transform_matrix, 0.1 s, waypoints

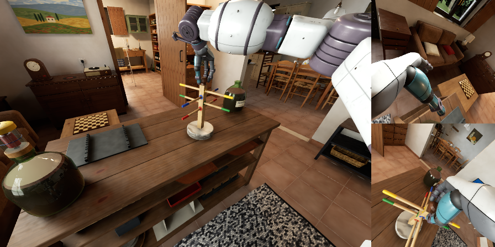R 836 -431 339, -1 0 -100, 34 -94 0, 41, tips 21 27 153, 33 89 154, 9 88 155. L 649 533 358, 78 -37 -51, -23 -92 32, 119, tips 21 14 152, 30 -130 154, 6 -130 154. Base. Camera 245 -39 523, 75 -37 -55, -44 -90 0
right matrix: 0.940 0.342 -0.011 0.836 0.342 -0.940 0.000 -0.431 -0.011 -0.004 -1.000 0.339; gripper: 0.041; thumb: 0.021 0.027 0.153; index: 0.033 0.089 0.154; middle: 0.009 0.088 0.155
left matrix: 0.582 -0.227 0.781 0.649 0.131 -0.921 -0.366 0.533 0.803 0.315 -0.506 0.358; gripper: 0.119; thumb: 0.021 0.014 0.152; index: 0.030 -0.130 0.154; middle: 0.006 -0.130 0.154
base: 0.000 0.000 0.000

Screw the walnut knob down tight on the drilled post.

right matrix: 0.395 0.919 -0.010 0.833 0.919 -0.395 0.002 -0.432 -0.002 -0.010 -1.000 0.341; gripper: 0.042; thumb: 0.022 0.027 0.153; middle: 0.009 0.089 0.155
left matrix: 0.584 -0.224 0.781 0.649 0.133 -0.922 -0.364 0.532 0.801 0.316 -0.508 0.359
base: 0.000 0.001 0.000
